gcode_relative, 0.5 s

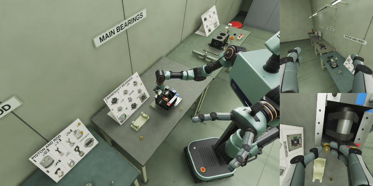R 511 -402 170, 0 0 -100, -78 63 0, 18, tips 0 -18 145, 12 17 146, -12 18 146. L 556 350 878, 95 25 -17, 25 -97 -6, 126, tips 0 75 145, 12 -74 147, -12 -74 147. Base. Camera 756 507 1315, -5 -64 -77, -99 16 -7

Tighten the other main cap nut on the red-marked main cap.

T1 G91 G1 X0.9 Y0.5 Z-0.2 A0.0 B-0.1 C-16.4 S9.4
T1 M100 (thumb) 0.0 5.1 -2.2
T1 M100 (index) 0.0 -3.3 -0.9
T1 M100 (middle) 0.0 -2.6 -1.0
